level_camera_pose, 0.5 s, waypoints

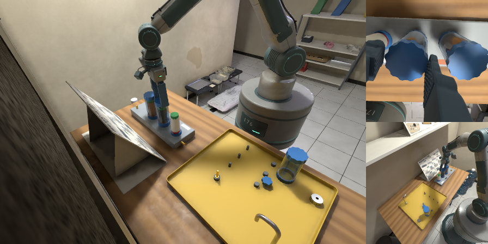R -123 405 660, 0 100 0, -47 0 88, 59. Base. Camera 569, -3 64 77, 100 4 0
R469601415500600500453500588059 B500500500

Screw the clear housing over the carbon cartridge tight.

R465601410500600500403500522063
